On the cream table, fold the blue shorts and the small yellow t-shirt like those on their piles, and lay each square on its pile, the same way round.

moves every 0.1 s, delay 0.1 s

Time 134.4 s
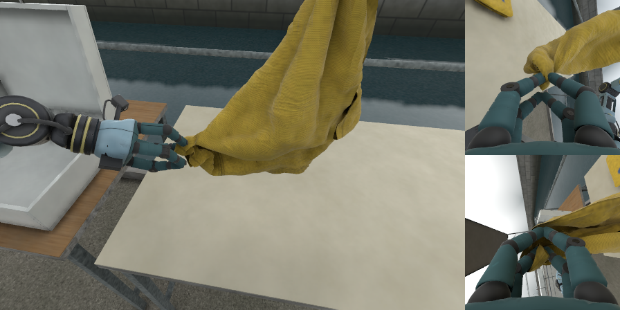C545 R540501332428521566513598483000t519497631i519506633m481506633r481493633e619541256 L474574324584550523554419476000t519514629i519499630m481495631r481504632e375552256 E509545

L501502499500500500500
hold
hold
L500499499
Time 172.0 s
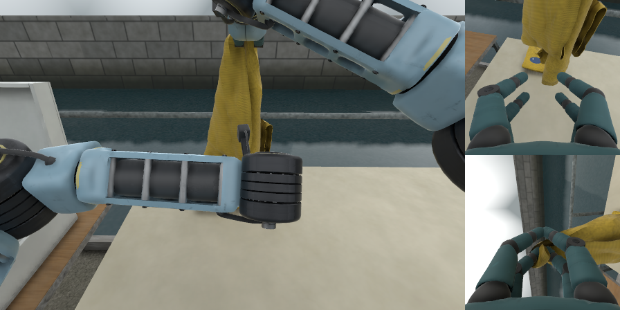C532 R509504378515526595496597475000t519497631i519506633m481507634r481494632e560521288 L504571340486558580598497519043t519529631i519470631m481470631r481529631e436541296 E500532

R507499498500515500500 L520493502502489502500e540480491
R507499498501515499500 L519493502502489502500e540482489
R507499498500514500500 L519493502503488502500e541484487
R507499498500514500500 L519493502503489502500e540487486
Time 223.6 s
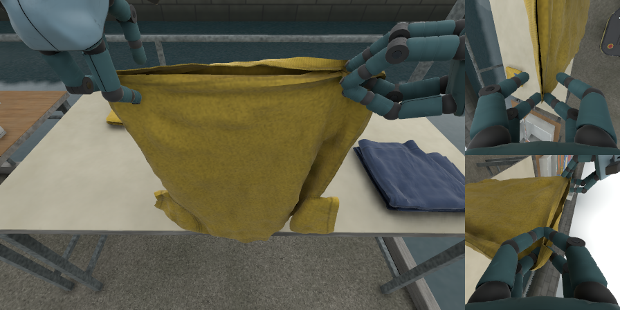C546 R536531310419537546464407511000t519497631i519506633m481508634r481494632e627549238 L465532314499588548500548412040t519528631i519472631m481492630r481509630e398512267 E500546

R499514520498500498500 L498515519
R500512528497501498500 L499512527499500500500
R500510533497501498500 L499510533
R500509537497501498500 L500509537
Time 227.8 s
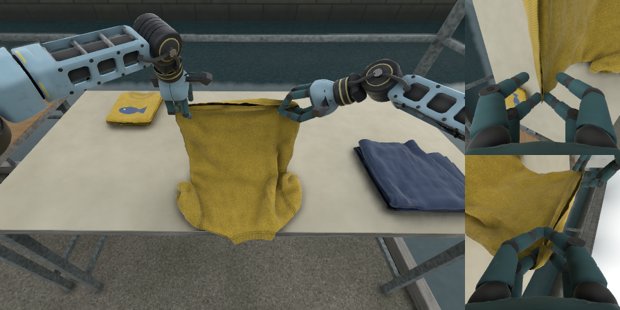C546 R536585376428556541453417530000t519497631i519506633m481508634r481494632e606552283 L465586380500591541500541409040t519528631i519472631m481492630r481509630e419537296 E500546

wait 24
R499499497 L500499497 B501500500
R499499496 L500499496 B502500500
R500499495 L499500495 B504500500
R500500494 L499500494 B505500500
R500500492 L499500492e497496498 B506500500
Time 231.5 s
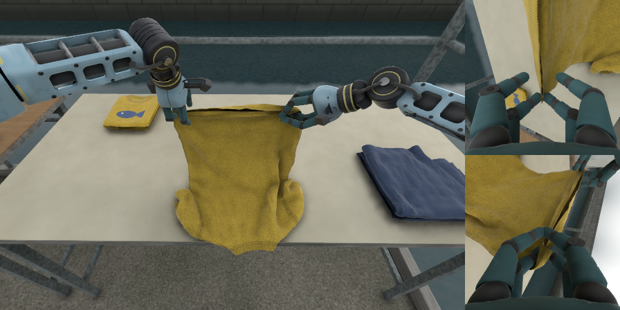C546 R536585369428556542453417530000t519497631i519506633m481508634r481494632e611552278 L465587373500591541500541409040t519528631i519472631m481492630r481509630e413534293 E500546

R500499481 L499499482 B515500500
R500499481 L499499481 B515500500
R500499480e508494488 L499500480 B516500500
R499499479e508494488 L499500479 B516500500
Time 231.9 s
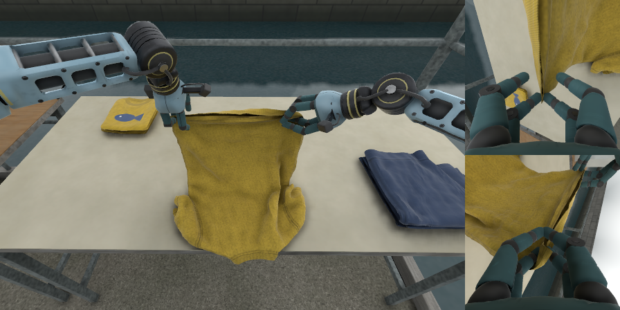C546 R536585363428556542453417530000t519497631i519506633m481508634r481494632e614551274 L465586367500591541500541409040t519528631i519472631m481492630r481509630e410534291 E500546

R499499478e508498488 L499500478 B517500500
R500500478e508499487 L499499478 B517500500
R500499478e508501487 L500499478 B518500500
R500499477e508501486 L500500478 B518500500
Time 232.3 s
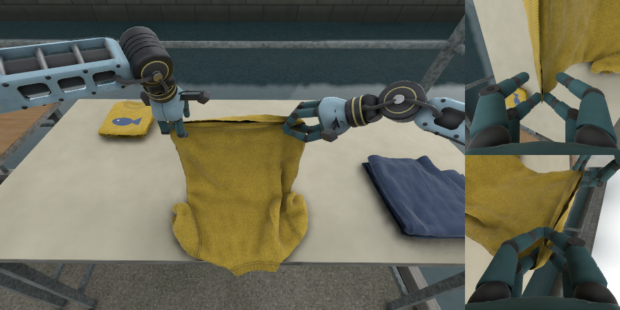C546 R536585356428556542453417530000t519497631i519506633m481508634r481494632e617550269 L465587360500591541500541409040t519528631i519472631m481492630r481509630e406533288 E500546

R500499477e508500485 L499500477 B518500500
R499499477 L499500477 B518500500
R499499477 L499499476 B518500500
R499499477 L499499477 B518500500
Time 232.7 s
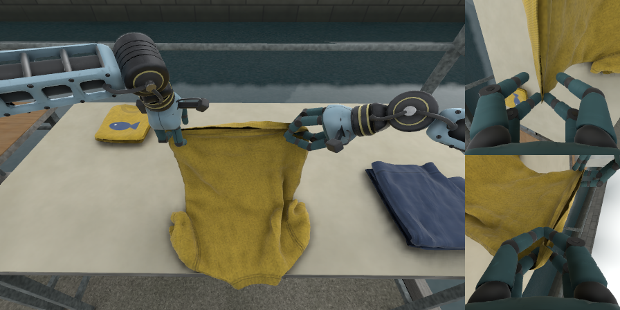C546 R536585349428556542453417530000t519497631i519506633m481508634r481494632e620550264 L465586353500591541500541409040t519528631i519472631m481492630r481509630e403532286 E500546

R500500477 L499499477 B518500500
R500500477 L499499477 B518500500
R500500477 L500500477 B518500500
R499499478 L500500478 B518500500
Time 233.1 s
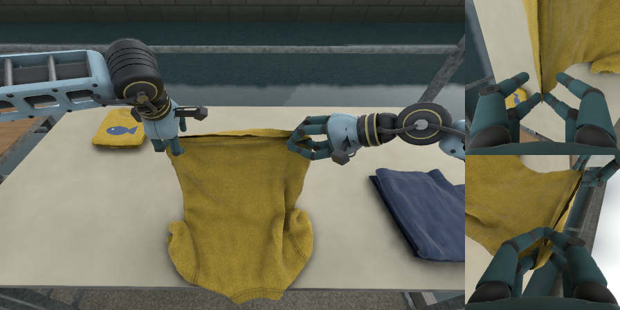C546 R536585342428556542453417530000t519497631i519506633m481508634r481494632e623550258 L465586345500591541500541409040t519528631i519472631m481492630r481509630e399532283 E500546

R499499478 L500500479 B517500500
R499499479 L499500479 B516500500
R500499480 L499499480e495496494 B516500500
R500499480 L499499480 B515500500
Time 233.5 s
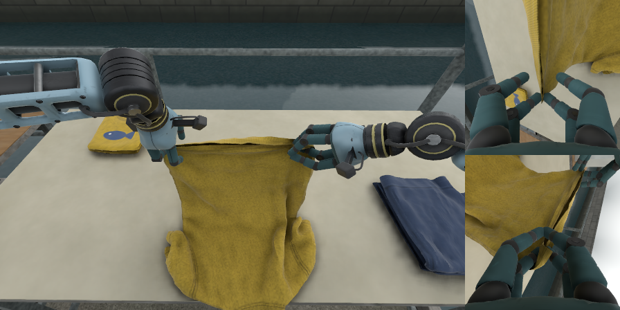C546 R536585335428556542453417530000t519497631i519506633m481508634r481494632e625551253 L465586338500591541500541409040t519528631i519472631m481492630r481509630e397531281 E500546

R500499482 L499499482 B514500500
R499500482 L499500482 B513500500
R499499483 L499500483 B513500500
R500499484 L499500484 B512500500
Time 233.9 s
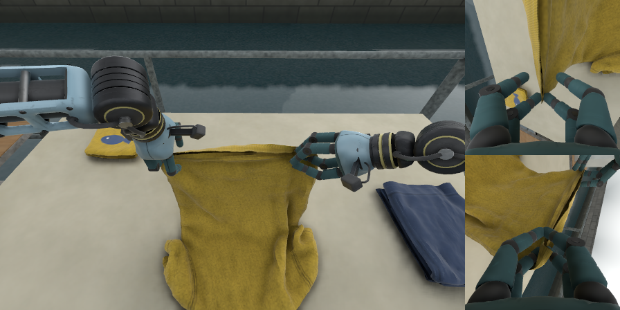C546 R536585329428556542453417530000t519497631i519506633m481508634r481494632e626552248 L465586333500591541500541409040t519528631i519472631m481492630r481509630e395531279 E500546

R500499486 L499500486 B511500500
R500499487 L500499486 B510500500
R499499487 L500499487 B509500500
R499499489 L500499489 B508500500
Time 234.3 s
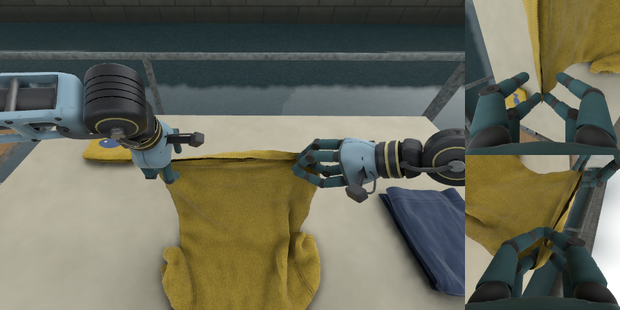C546 R536585324428556542453417530000t519497631i519506633m481508634r481494632e627553244 L465587328500591541500541409040t519528631i519472631m481492630r481509630e394531278 E500546

R499500490 L499500491 B507500500
R500500492 L499500492 B506500500
R500500493 L499500493 B505500500
R500499495
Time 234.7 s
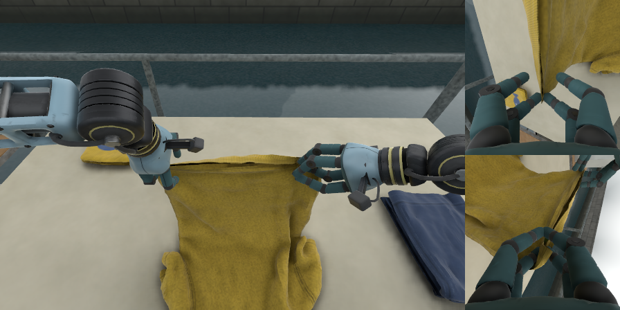C546 R536585321428556542453417530000t519497631i519506633m481508634r481494632e627553242 L465587325500591541500541409040t519528631i519472631m481492630r481509630e393531277 E500546

R500499496 L499499496 B502500500
L499499497
hold
hold
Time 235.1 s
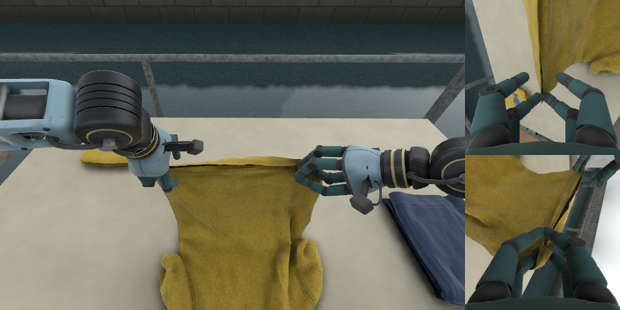C546 R536585320428556542453417530000t519497631i519506633m481508634r481494632e627553241 L465586324500591541500541409040t519528631i519472631m481492630r481509630e393531277 E500546

hold
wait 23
R499503504 L499503504
R499506509499501500500 L499507509
R499512518498501500500 L499512518
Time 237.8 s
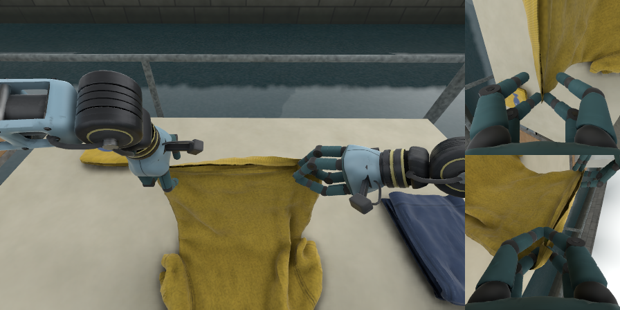C546 R536586321428556542453417531000t519497631i519506633m481508634r481494632e627553242 L465587325500591541500541409040t519528631i519472631m481492630r481509630e393531278 E500546

R500516523497501499500 L500516524499500500500
R500519527497502499500 L500519527
R500520528 L499520528
R500520528498502499500 L499520528
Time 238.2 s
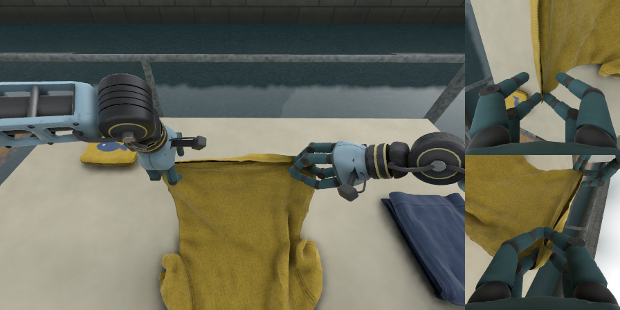C546 R536591328429558540453418534000t519497631i519506633m481508634r481494632e626553248 L465593332499592539500539408040t519528631i519472631m481492630r481509630e395533280 E500546

R500519527498502499500 L499520528500500500500
R500520527497502499500 L499521527
R500520527497502500500 L499522527499500500500
R500521528497502500500 L499521527
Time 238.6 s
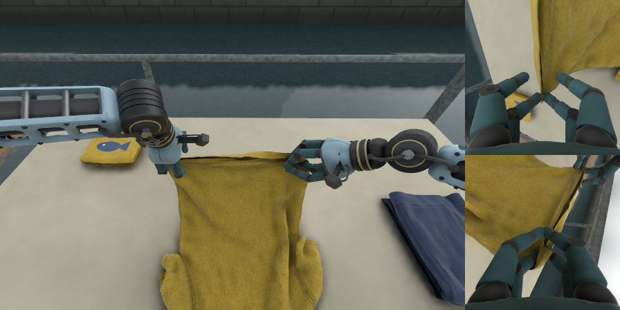C546 R536598338430559540453420537000t519497631i519506633m481508634r481494632e623553257 L465600342499592539500539408040t519528631i519472631m481492630r481509630e398536284 E500546

R500520527498503499500 L499521528
R500520527498503499500 L500521527
R500521526498502499500 L499522527500500500500e515509512
R500521527497502499500 L500522526
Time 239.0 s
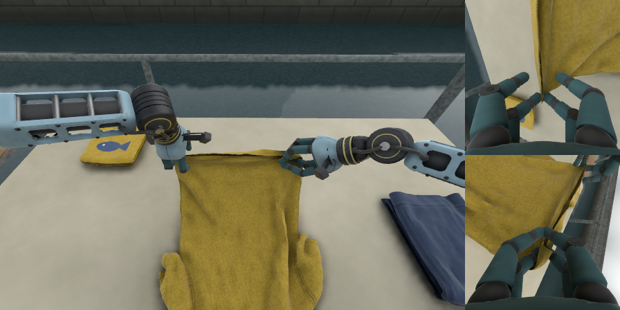C546 R535605348431561539454421541000t519497631i519506633m481508634r481494632e620555265 L465607351499593538501538407040t519528631i519472631m481492630r481509630e402540288 E500546

R500522526497503499500 L499523527499500500500
R499522526496503499500 L499523526
R499522525496503499500 L499523526499501499500
R499522525496503499500 L500523525
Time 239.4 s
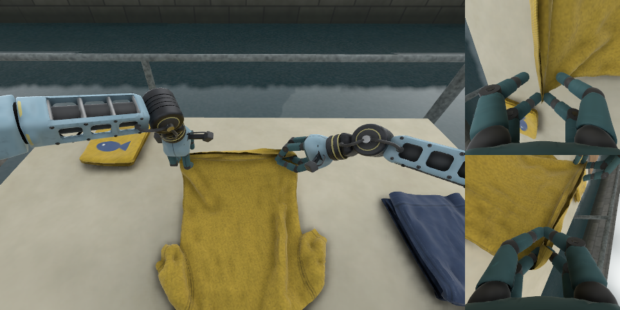C546 R535613357432563538454423545000t519497631i519506633m481508634r481494632e615558273 L465615361499593536501536407040t519528631i519472631m481492630r481509630e408543292 E500546

R500522525497504499500 L500524525
R500523525497504499500 L500524525500500500500
R500523526497503499500 L499524525
R500523526496503499500 L499523526499500500500
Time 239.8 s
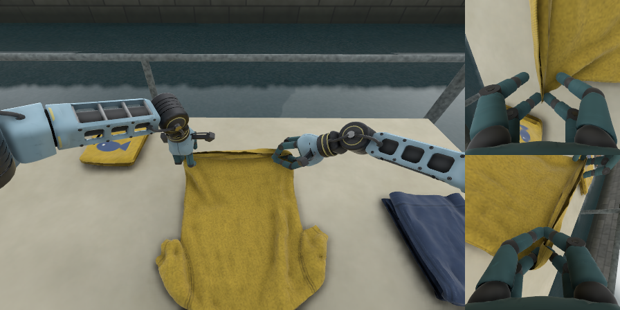C546 R535621366434565537455426550000t519497631i519506633m481508634r481494632e608562280 L465623369500594535500535406040t519528631i519472631m481492630r481509630e414549296 E500546

R499522527497503499500 L499523526
R499522526497504499500 L500522526
R499521527497504499500 L500522527
R500520527496503498500 L500522527
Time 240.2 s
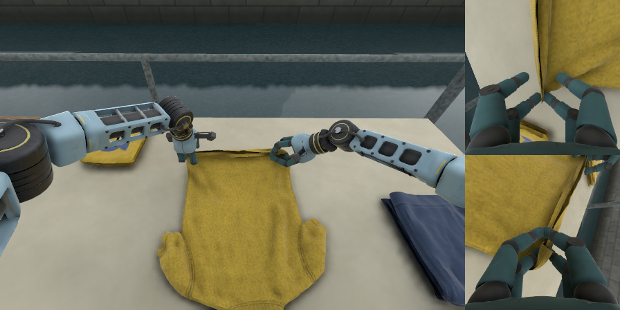C546 R535629375435567536457428555000t519497631i519506633m481508634r481494632e600567286 L465631378500594533500533406040t519528631i519472631m481492630r481509630e422556299 E500546

R499520526496503498500 L500521526
R499516523497503498500 L500518523
R499513517498503498500 L499514516
R500506509 L499508508
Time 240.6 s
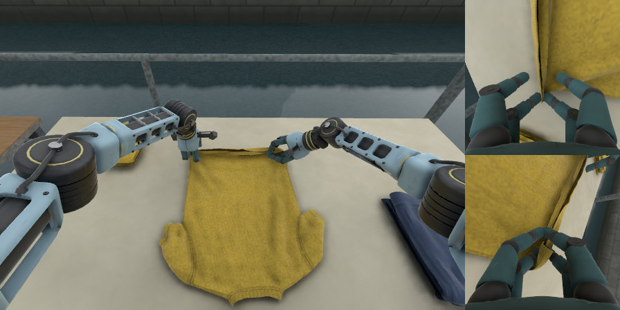C546 R535636384437570535457432559000t519497631i519506633m481508634r481494632e587572293 L465638387500594533500533406040t519528631i519472631m481492630r481509630e435564300 E500546

hold
R500500499
hold
hold
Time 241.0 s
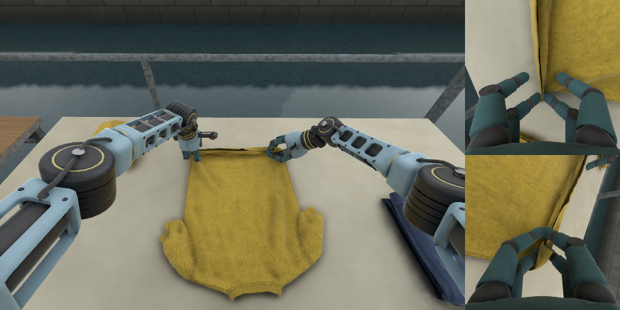C546 R535637386438571535457433560000t519497631i519506633m481508634r481494632e582573295 L465640389500594534500534406040t519528631i519472631m481492630r481509630e442567300 E500546

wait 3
L499498497
hold
L499498496
hold
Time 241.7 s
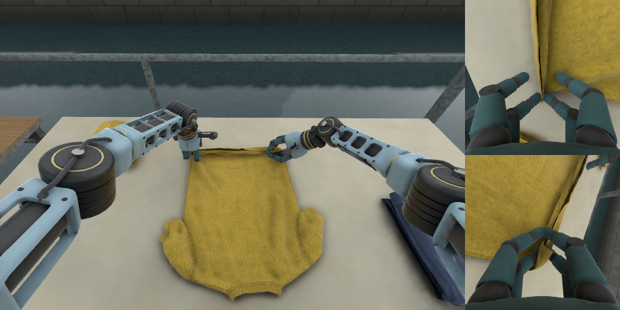C546 R535637386439571535457433560000t519497631i519506633m481508634r481494632e582573295 L465640389500594534500534406040t519528631i519472631m481492630r481509630e442567300 E500546

L499498497
hold
hold
L499499497
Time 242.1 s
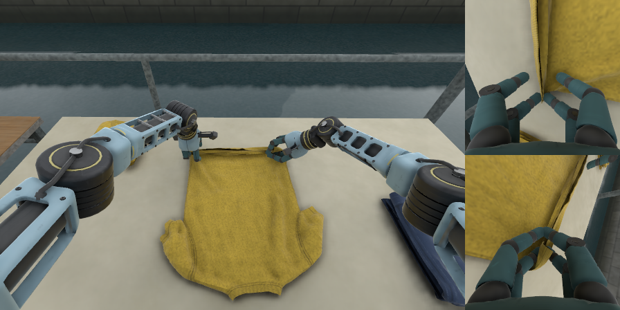C546 R535637386439571535457433560000t519497631i519506633m481508634r481494632e582573295 L465640389500594534500534406040t519528631i519472631m481492630r481509630e441567300 E500546

E500506
E500524
E500543
E500550
E500537
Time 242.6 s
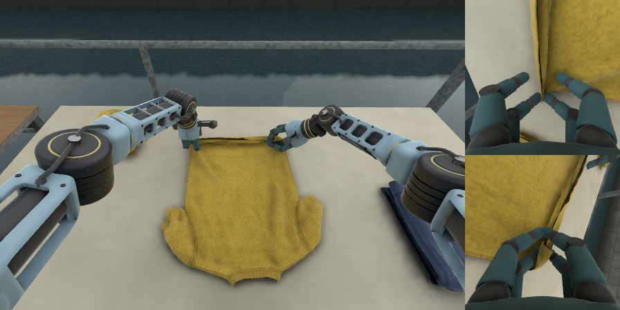C550 R535636387439571535457433560000t519497631i519506633m481508634r481494632e582572295 L465638390500594534500534406040t519528631i519472631m481492630r481509630e441565301 E500550

hold
hold
hold
hold
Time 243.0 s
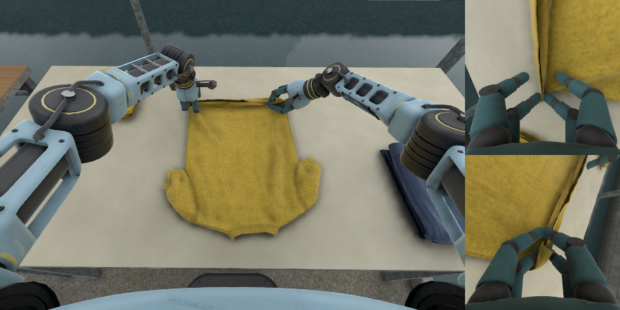C558 R535633389439571535457433560000t519497631i519506633m481508634r481494632e582569297 L465636392500594534500534406040t519528631i519472631m481492630r481509630e441563302 E500557

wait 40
R500497498t499521487i500465475m500463474r500534476 L499500498
R500496498t499511493i500477485m500475484r500522486 L499501499
R500495498t500493498i500500495m500498494r500499496 L499502500
R500496498t500487500i500516498m500514497r500484499
R500496499t500483501i500518500m500516498r500481500 L499501499
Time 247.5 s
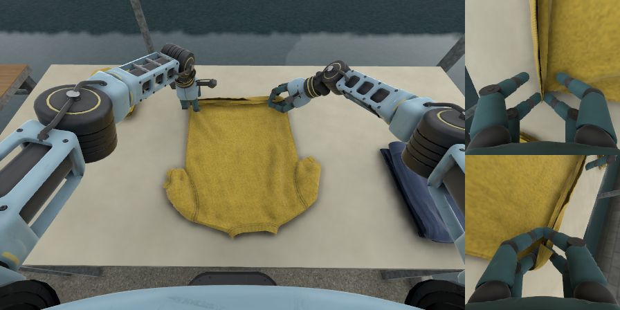C558 R535633389439571535457433560000t518494630i519505632m481509633r481494631e582569297 L465636392500594534500534406040t519528631i519472631m481492630r481509630e443564302 E500557

Ri500516501m500516499r500481500 L498501499
R500497499m500508500r500491500
Rm500502500r500498500
R500498500501502499500
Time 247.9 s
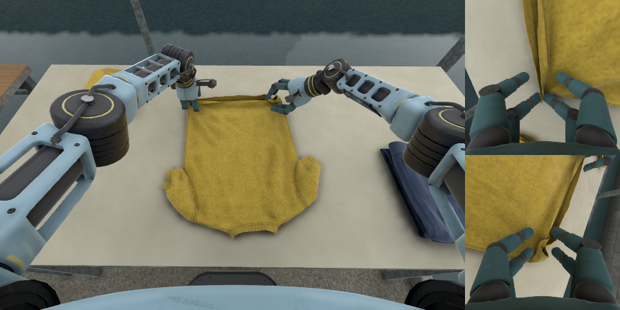C558 R535632389439571535457433560027t519478631i519522631m481524631r481476631e583568297 L464637393500594534500534406040t519528631i519472631m481492630r481509630e447565302 E500557

R500499502502504498500t500499500
R500500504503505498500
R500500507504505498500
R500501508504505498500
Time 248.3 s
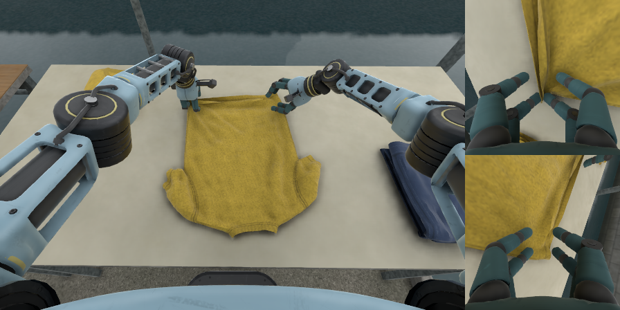C558 R535632390441571539458432560030t519477631i519523631m481523631r481477631e583568297 L464637393500594534500534406040t519528631i519472631m481492630r481509630e448565302 E500557

R501501510504506497500
R501500510503507497500
R502499510502508498500
R503499510502509498500
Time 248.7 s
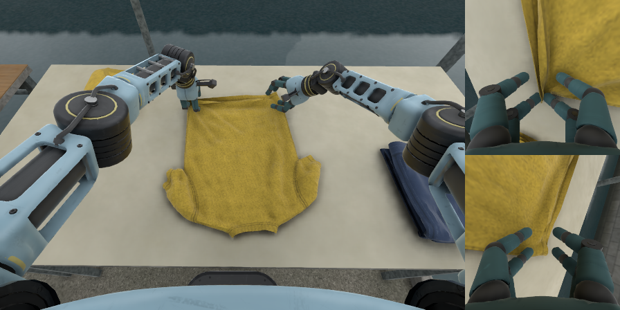C558 R536633394446571545460431560030t519477631i519523631m481523631r481477631e582568298 L464637393500594534500534406040t519528631i519472631m481492630r481509630e448565302 E500557

R504499511502509498500
R505498512502510498500
R505497512502509498500
R503497508502506498500
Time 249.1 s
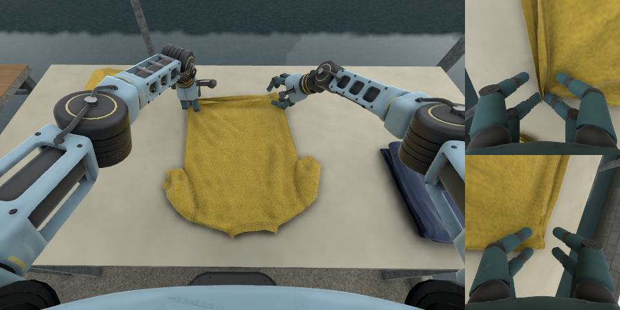C558 R537633398452571552465430563030t519477631i519523631m481523631r481477631e579567299 L464637393500594534500534406040t519528631i519472631m481492630r481509630e448565302 E500557

hold
hold
hold
R500499498
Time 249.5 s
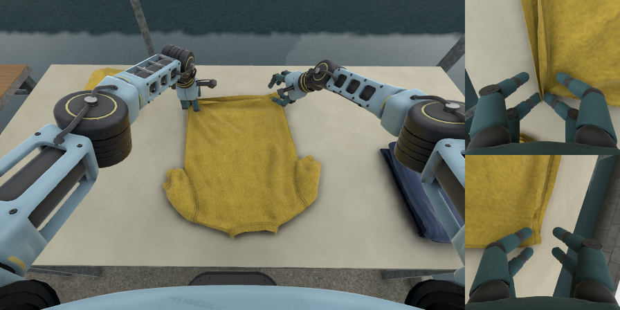C558 R538632401456571555467430563030t519477631i519523631m481523631r481477631e578567299 L464637393500594534500534406040t519528631i519472631m481492630r481509630e448565302 E500557

hold
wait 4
R499498497
hold
hold
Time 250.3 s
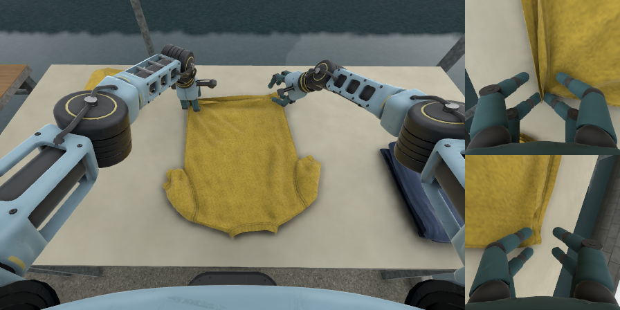C558 R538632401456571555467430563030t519477631i519523631m481523631r481477631e578567299 L464637393500594534500534406040t519528631i519472631m481492630r481509630e448565302 E500557

hold
R501491495500498497500
R502482492500495494500
R502471487500490490500
R502465482500486488500
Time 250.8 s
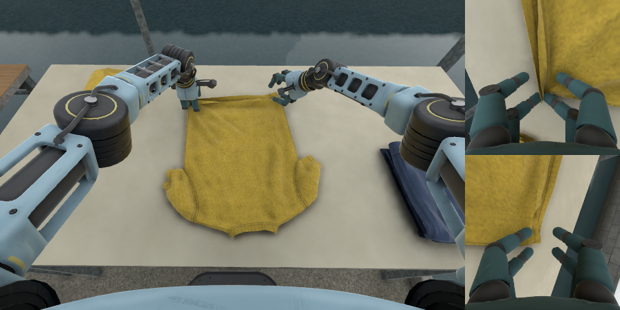C558 R539630400457572555464431563030t519477631i519523631m481523631r481477631e580564299 L465637393500594534500534406040t519528631i519472631m481492630r481509630e448565301 E500557

R500466477499484486500
R498471474499483485500e514468497
R494478471499482485500
R491482468499482485500
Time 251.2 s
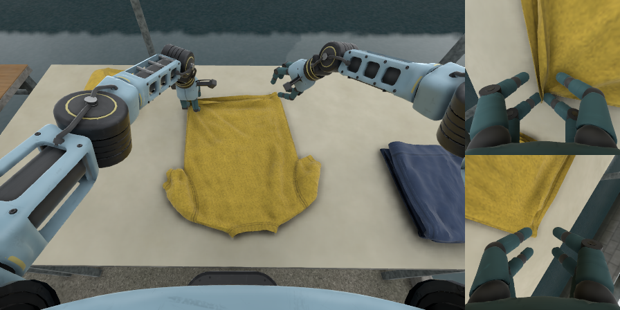C558 R539620394460578548444438555030t519477631i519523631m481523631r481477631e587554298 L464637393500594534500534406040t519528631i519472631m481492630r481509630e448565302 E500557

R488486464498482485500
R486487462498482485500
R484488459498481485500
R482489457498481485500
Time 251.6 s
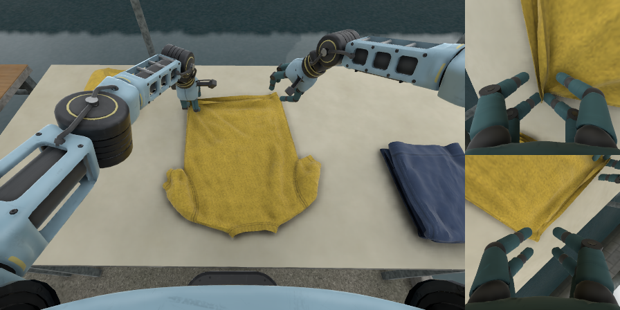C558 R536615383465585539424450542030t519477631i519523631m481523631r481477631e591545297 L464637393500594534500534406040t519528631i519472631m481492630r481509630e448565302 E500557

R480490454497481485500
R478491452497482485500
R477492451497482485500
R477494450498482485500
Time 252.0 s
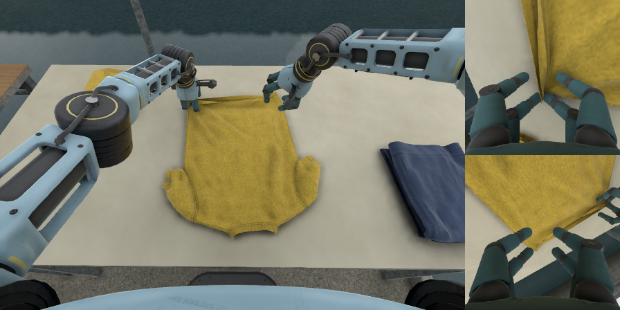C558 R530612368473591531410465525030t519477631i519523631m481523631r481477631e592537295 L464637393500594534500534406040t519528631i519472631m481492630r481509630e448565302 E500557

R477496450498482486500e488480501
R477497450498481486500
R477498450496481487500
R476498450494480489500
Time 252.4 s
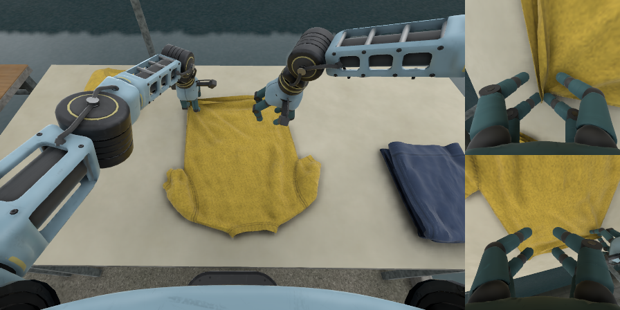C558 R523611352483595525402481506030t519477631i519523631m481523631r481477631e589530294 L464637393500594534500534406040t519528631i519472631m481492630r481509630e448566302 E500557

R476499450493479491500
R475500449492479492500
R474500447492479492500
R473501446492479492500
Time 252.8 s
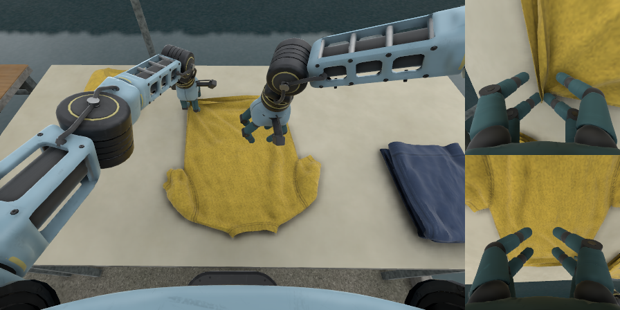C558 R516610335490598516402492484030t519477631i519523631m481523631r481477631e585526295 L464638393500594534500534406040t519528631i519472631m481492630r481509630e449566302 E500557

R471501445492479493500
R472502446492480493500
R475502453493483494500e472498507
R481502463494486495500e476498505
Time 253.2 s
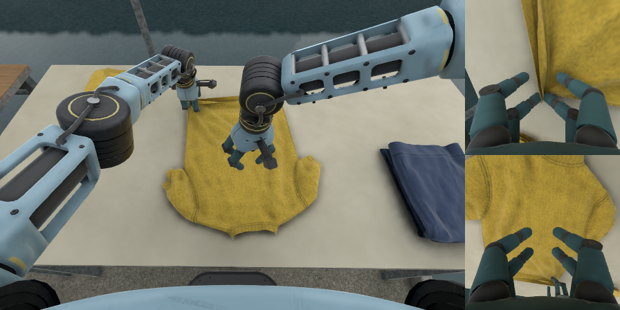C558 R506611315497600504409499458030t519477631i519523631m481523631r481477631e575525298 L465637393500594534500534406040t519528631i519472631m481492630r481509630e449566302 E500557

R488501477
R495501488498496499500
hold
L500499497
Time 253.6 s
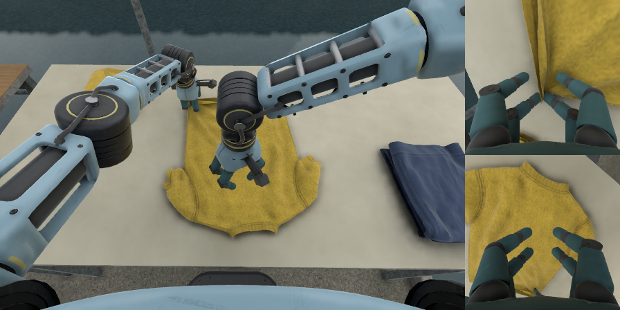C558 R502611307500600500413501450030t519477631i519523631m481523631r481477631e571524299 L465637393500594534500534406040t519528631i519472631m481492630r481509630e448565302 E500557

hold
R500499499
hold
hold
hold
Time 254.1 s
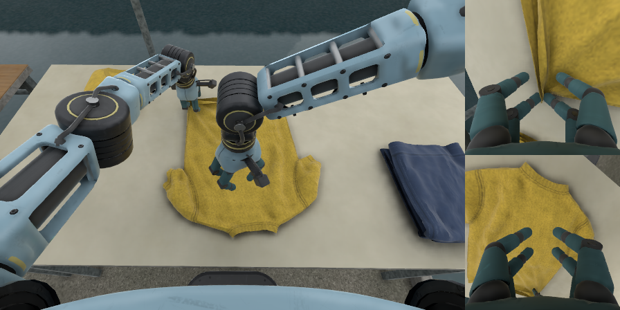C558 R502611307500600500414500450030t519477631i519523631m481523631r481477631e571524299 L465637393500594534500534406040t519528631i519472631m481492630r481509630e449566302 E500557

R500500500
R500500501
hold
hold
hold
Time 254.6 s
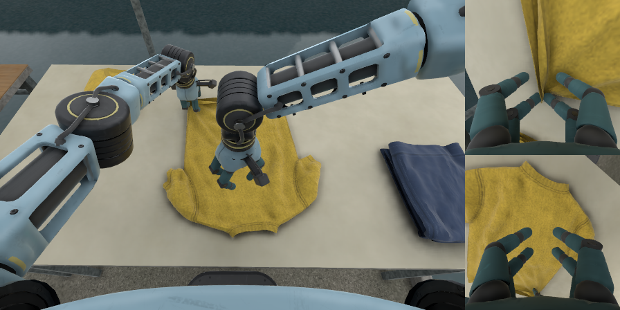C558 R502612308500600500414500450030t519477631i519523631m481523631r481477631e571524299 L465637393500594534500534406040t519528631i519472631m481492630r481509630e449566302 E500557

hold
L499498497 B500501499
L498498496500499500500 B501502497
L496499495 B501503494
R500500499 L493499493500498500500 B501505492
L492499492500498500500 B502506490
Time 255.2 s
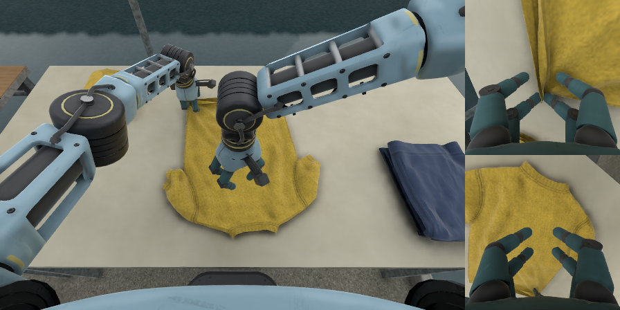C558 R502612308500600500414500450030t519477631i519523631m481523631r481477631e571524299 L463638393499594534501534406040t519528631i519472631m481492630r481509630e444565302 E500557

L491498491500497500500 B502508488
L490499490500497500500 B503509486
L489499489500496500500 B503510484
L488498488500496500500 B503511482
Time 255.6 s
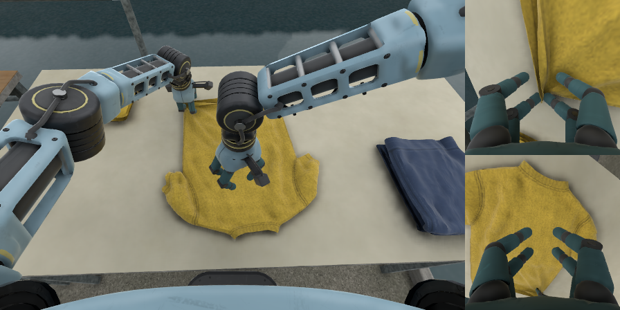C558 R502612308500600500414500450030t519477631i519523631m481523631r481477631e571524299 L461637391498594534504534406040t519528631i519472631m481492630r481509630e438563302 E500557

L487499488500495500500 B503512480
L486499486500495500500 B504513479
L485499486500495500500 B504514478
L485499485500494500500 B504515477
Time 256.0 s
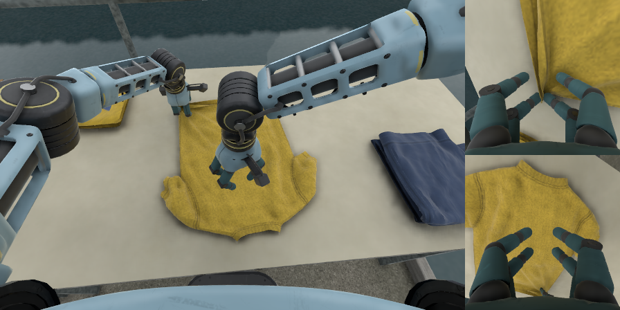C558 R502612308500600500414500450030t519477631i519523631m481523631r481477631e571524299 L457637387496594535509535407040t519528631i519472631m481492630r481509630e429560302 E500557

L485500484499494500500 B504515476
L484499484500494499500 B505515475
L485499484499494500500 B505515474
L485499483500494500500 B505516474
